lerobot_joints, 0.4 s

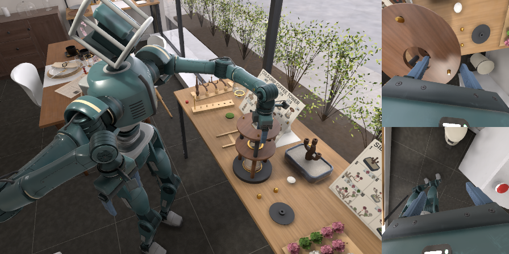R joints 99 95 -73 133 -72 109 48, 268 -369 431, 0 0 -100, -12 -99 0, 97. L joints 80 27 -75 72 -102 97 65, 565 163 308, 0 0 -100, 37 -93 0, 76. Torso joints 493. Base. Camera 651 -659 1053, -34 67 -66, 91 40 -7
{"right_j1.pos": 99.2, "right_j2.pos": 94.6, "right_j3.pos": -73.0, "right_j4.pos": 132.8, "right_j5.pos": -72.3, "right_j6.pos": 109.3, "right_j7.pos": 48.1, "right_grip.pos": 88, "left_j1.pos": 80.1, "left_j2.pos": 26.8, "left_j3.pos": -75.2, "left_j4.pos": 71.5, "left_j5.pos": -101.9, "left_j6.pos": 96.8, "left_j7.pos": 64.7, "left_grip.pos": 69, "t1.pos": 493.2, "forward.pos": 0.0, "left.pos": 0.0, "turn_left.pos": 0.0}

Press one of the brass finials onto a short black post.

{"right_j1.pos": 99.3, "right_j2.pos": 94.6, "right_j3.pos": -73.0, "right_j4.pos": 132.8, "right_j5.pos": -72.3, "right_j6.pos": 109.3, "right_j7.pos": 48.1, "right_grip.pos": 88, "left_j1.pos": 81.0, "left_j2.pos": 26.8, "left_j3.pos": -74.9, "left_j4.pos": 71.6, "left_j5.pos": -101.5, "left_j6.pos": 97.8, "left_j7.pos": 64.8, "left_grip.pos": 69, "t1.pos": 493.2, "forward.pos": 0.0, "left.pos": 0.1, "turn_left.pos": 0.0}
